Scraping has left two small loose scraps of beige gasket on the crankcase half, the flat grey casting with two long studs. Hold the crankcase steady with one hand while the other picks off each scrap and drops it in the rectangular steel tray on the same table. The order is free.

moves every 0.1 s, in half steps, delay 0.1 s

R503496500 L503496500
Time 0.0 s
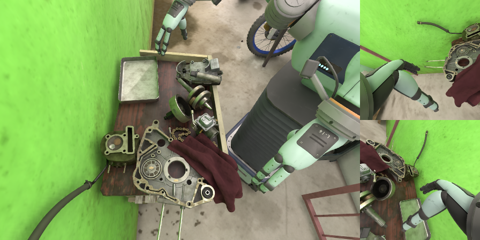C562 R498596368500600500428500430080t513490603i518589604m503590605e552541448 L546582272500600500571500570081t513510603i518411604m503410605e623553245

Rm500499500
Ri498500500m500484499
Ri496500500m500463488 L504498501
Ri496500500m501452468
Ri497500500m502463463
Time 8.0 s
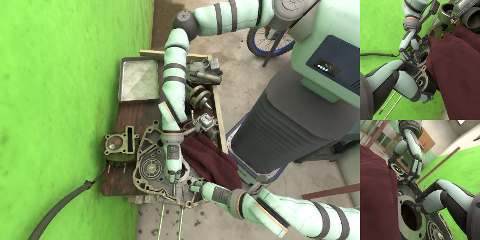C562 R501643277499592460498460408000t513530605i513548607m505536562e509592386 L522643267484599506592517465053t513492605i517427605m503427605e623609250

Rt500504500i500497499
hold
Rm500500499
Rt500503499
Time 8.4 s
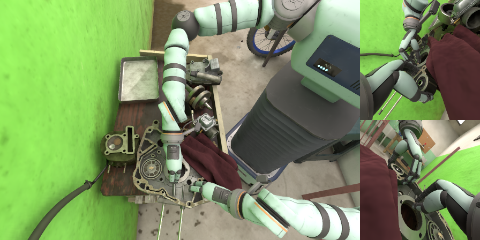C562 R501643277499592460498460408000t513531605i513548606m505536561e509592386 L522643267484599506592517465053t513492605i517427605m503427605e623609250

hold
R504498501
hold
hold
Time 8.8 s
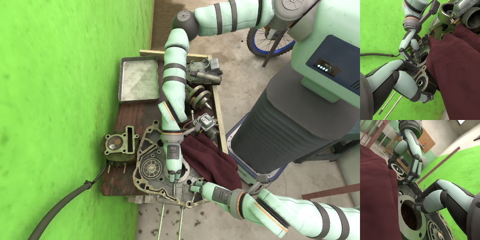C562 R501643277499592461498461408000t513532605i513548606m505537561e509592386 L522643267484599506592517465053t513492605i517427605m503427605e623609250

R504496501
hold
hold
R504496501
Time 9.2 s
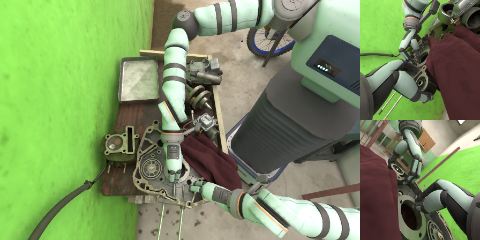C562 R501643278499592461498461408000t513532605i513548606m505537561e509592387 L522643267484599506592517465053t513492605i517427605m503427605e623609250

R504494501
R504488501
R504484501
R504476501
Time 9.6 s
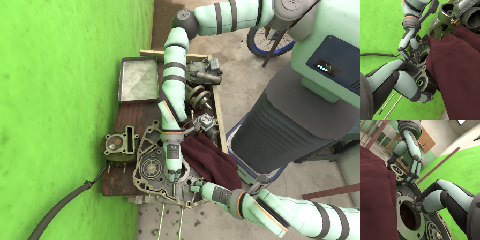C562 R501642278499592461498461408000t513532605i514545606m505537561e508592387 L522643267484599506592517465053t513492605i517427605m503427605e623609250

R506470500e498480496
R506468500e500480497
R504468501
R504480501
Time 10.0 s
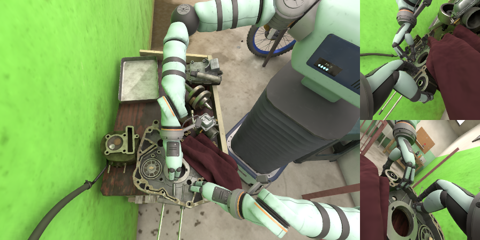C562 R501636278499592461498461408000t513533604i514545606m505537561e508588387 L522643267484599506592517465053t513492605i517427606m503427605e623609250

hold
hold
hold
R498478527504502501500
R491460556507500501500
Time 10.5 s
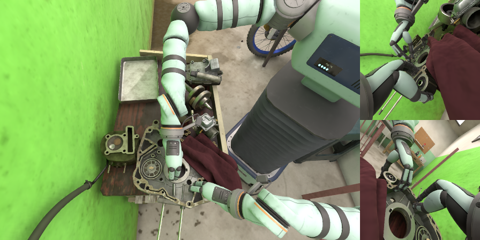C562 R501635278499592461498461408000t513533604i514545606m505537561e508587387 L522643267484599506592517465053t513492605i517427605m503427605e623609250

R484458576508500499500 L503494503
R478464587510500501500
R473474593510498501500
R470482596510498498500
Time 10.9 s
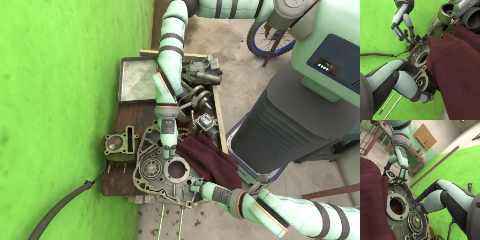C562 R496627293498594466498466406000t513533604i514545606m505537561e508579401 L522643267484599506592517465053t512492605i517427605m503427605e623609250

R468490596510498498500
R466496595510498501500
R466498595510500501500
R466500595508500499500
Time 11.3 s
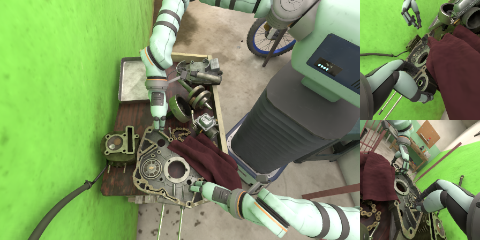C562 R489625314499596473499473404000t513533604i514545606m505537561e512575416 L522643267484599506592517465053t512493605i517427606m503428605e623609250

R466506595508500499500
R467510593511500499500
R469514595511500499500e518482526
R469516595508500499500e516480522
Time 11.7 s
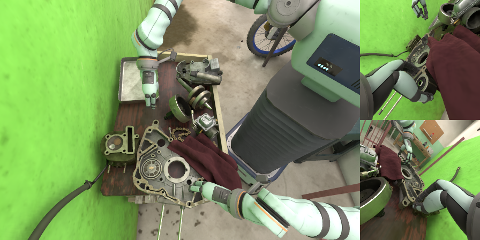C562 R481627335500598480498480402000t513533604i514545606m505537561e518571426 L522643267484599506592517465053t512493605i517428606m503428605e623609250

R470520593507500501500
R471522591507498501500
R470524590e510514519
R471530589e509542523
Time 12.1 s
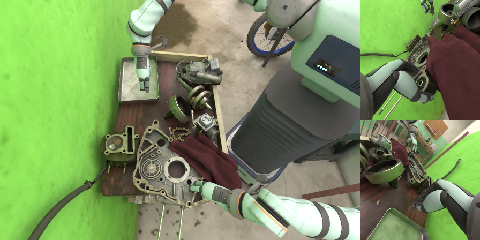C562 R474632353500599484499484401000t513533604i514545605m505537561e522566432 L522643267484599506592517465053t513493605i517428606m503428605e623609250

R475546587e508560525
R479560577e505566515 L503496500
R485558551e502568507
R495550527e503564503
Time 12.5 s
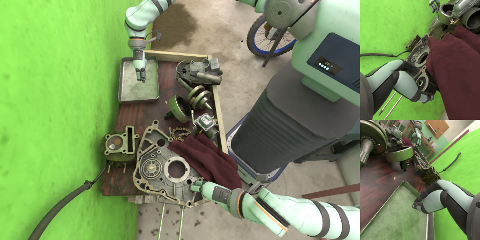C562 R467642374500599485499485401000t513533604i514545605m505537561e524576437 L522643267484599506592517465053t513493605i517428606m503428605e623609250

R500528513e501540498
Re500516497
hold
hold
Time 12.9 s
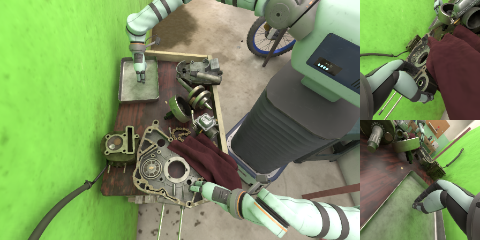C562 R466650378500599485499485401000t513533604i514545605m505537561e525584437 L522643267484599506592517465053t513493605i517428606m503428605e623609250

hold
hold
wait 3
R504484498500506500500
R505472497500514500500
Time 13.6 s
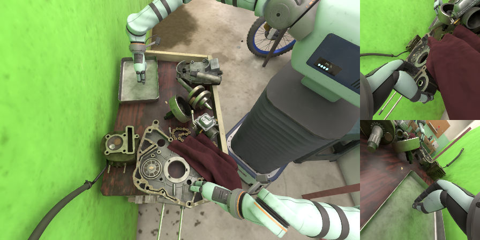C562 R466650377500599486499486401000t513533604i514545605m505537561e525584437 L522643267484599506592517465053t513493605i517428606m503428605e623609250

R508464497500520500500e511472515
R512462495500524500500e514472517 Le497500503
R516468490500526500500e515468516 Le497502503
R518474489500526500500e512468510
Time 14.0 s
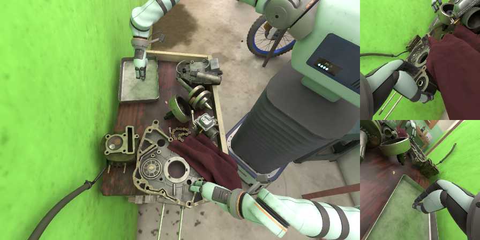C562 R467644376498599486485486402000t513533604i514545605m505537561e527577441 L522643267484599506592517465053t513493605i517428606m503428605e623609250

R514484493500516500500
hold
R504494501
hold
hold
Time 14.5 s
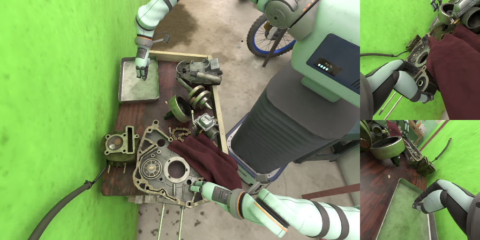C562 R468641374496599487473486405000t513533604i514545605m505537561e529572442 L522643267484599506592517465053t513493605i517428606m503428605e623609250

hold
hold
R506494502
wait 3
Rt500499500i500501500
Rt500490502i499512502
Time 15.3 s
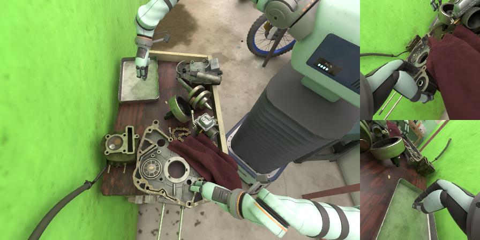C562 R469641374497599487473486405000t513533604i514545605m505537561e529572442 L522643267484599506592517465053t513493605i517428606m503428605e623609250

Rt500479503i498526503m500500501
Rt500466501i499537500
Rt500469498i499533496
Rt500474496i501521496m500500501
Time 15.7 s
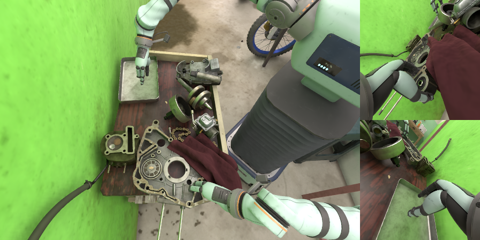C562 R469641374497599487473486405033t513509607i512573608m505537562e529572442 L522643267484599506592517465053t513493605i517428606m503428605e623609250

hold
Rt500492498
hold
R507496501500506500500t500508500i500494501
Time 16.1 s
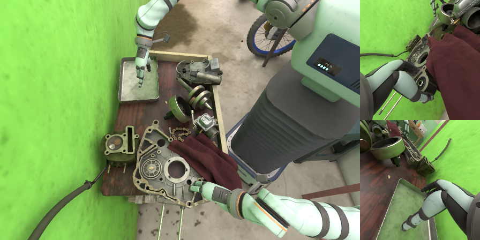C562 R469641374497599487473486405060t513490603i513589604m505537562e529572442 L522643267484599506592517465053t513493605i517428606m503428605e623609250

R511496496500516500500t500511496i500489497e505492504
R516494493500522500500t500512494i500487493e504482501
R519492490499524502500t500511489i500487487e504472498
R520494489500524503500t500512489i500490489e502464491
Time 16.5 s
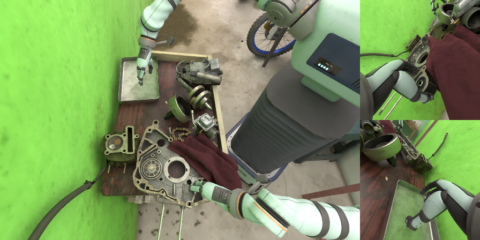C562 R470641374495599487464486408043t513501601i513577602m505537562e530569443 L522643267484599506592517465053t513493605i517428606m503428605e623609250

R522492487502524501500t501512493i501490494e499460486
R523494486500522500500t501511496i501490498e497464482
R524492484500520500500t501509499i501489500e499472486
R527494484500518500500t501510499i501488500e498482487
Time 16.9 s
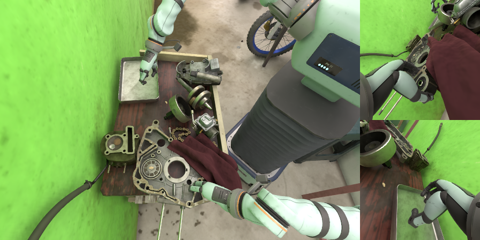C562 R474641370492599489446487417021t514516591i514562592m505537562e530561441 L522643267484599506592517465053t513493605i517428606m503428605e623609250

R527494481498518499500i501495500
R527494481498520499500i501495500
R525494480501522498500t500505500
R524492478504524498500t499497499i500495498
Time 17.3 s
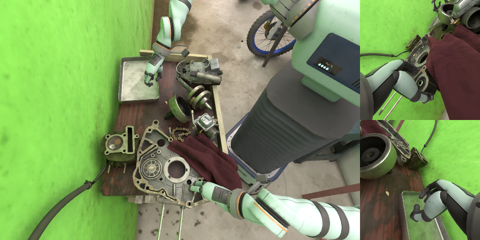C562 R479640366492599490435487425008t514524590i515553592m505537562e531559440 L522643267484599506592517465053t513493605i517428606m503428605e623609250

R522492477504526498500t500495500i500499500
R523492480503526497500t501501500
R524494481502524494500t501503501
R525496480504524495500t500504500
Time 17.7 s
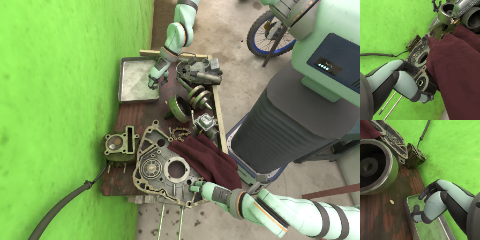C562 R484640361493600494422491439008t515523591i515552592m505537562e529557437 L522643267484599506592517465053t513493605i517428606m503428605e623609250

R524500478504524495500t500501499i500498499e479480453
R523504480502524494500t500507496i501492496m500500498
R520512483504516493500t500501500i500501500m499500500
R516516487504506493500m500500501
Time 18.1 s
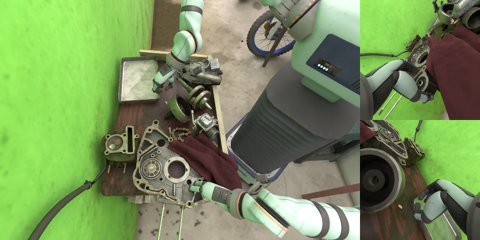C562 R488641357496600498412495453001t515528589i516548590m505536561e525553428 L522643267484599506592517465053t513493605i517428606m503428605e623609250

R511520494502502494500m500500501
R507520498502500494500
R504518498502500494500e490488462
R503514500504500495500e491488461
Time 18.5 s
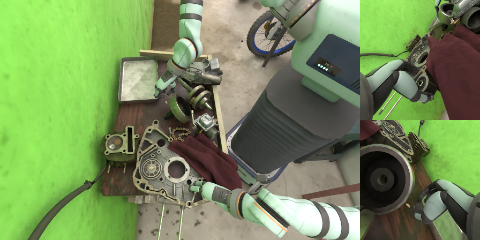C562 R490646355501600500411501454005t515527590i515552592m505536562e522551421 L522643267484599506592517465053t513493605i517428606m503428605e623609250

R501510498
R503506500
R503502500
hold
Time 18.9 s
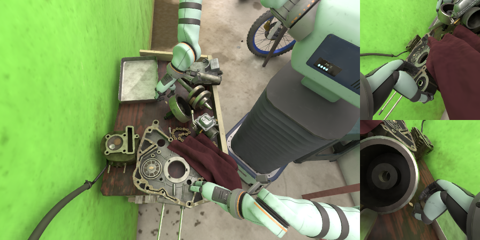C562 R490649355503600502411503454005t515527590i515552592m505536562e521550416 L522643267484599506592517465053t513493605i517428606m503428605e623609250

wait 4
R502496501
hold
hold
R500502500500484500500
R498506499500468500500
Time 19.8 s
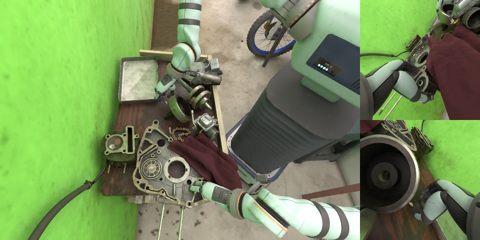C562 R490650355503600502412503453005t515527590i515552592m505536562e521550415 L522643267484599506592517465053t513493605i517428606m503428605e623609250

R500508497500464500500
R503512500500466500500 Lt501478497i500513499
R504514501500478500500
R502512501
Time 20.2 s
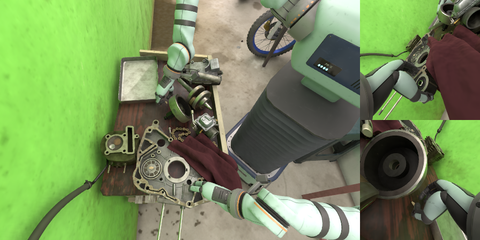C562 R489653355502600502427503432005t515527590i515552592m505536562e521552416 L522643267484599506592517465053t513493605i517428606m503428605e623609250

R503510500
R503508500
R503506500e494502482
R502502501
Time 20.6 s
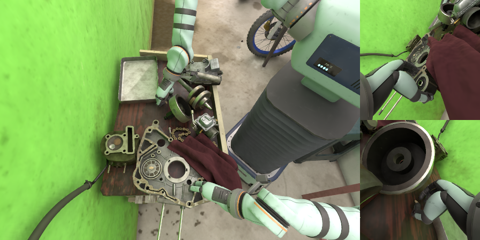C562 R489656355502600502427503431005t515527590i515552592m505536562e520554415 L522643267484599506592517465053t513493605i517428606m503428605e623609250

hold
Ri499500500
hold
Ri499500501
R503498500t500503500i500498501
Rt500505500i500496501
R506500500i500496500
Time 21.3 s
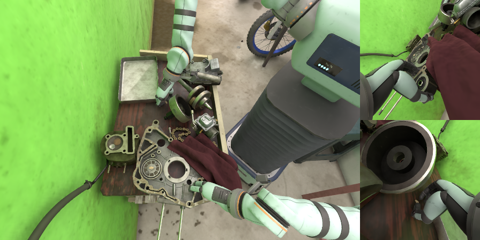C562 R489656355502600502427503431005t515527590i515552591m505536562e519553414 L522643267484599506592517465053t513493605i517428606m503428605e623609250

Ri501495500
Rt500503500i500496500
Ri500496501
Rt500501500i500498501
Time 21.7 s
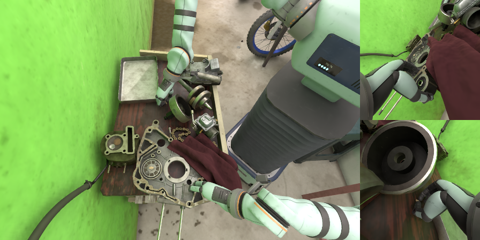C562 R489656355502600502427503431000t515531590i516547591m505536562e519554413 L522643267484599506592517465053t513493605i517428606m503428605e623609250

Rt500499499i500501500
R503500503m500500499
hold
Ri500499501
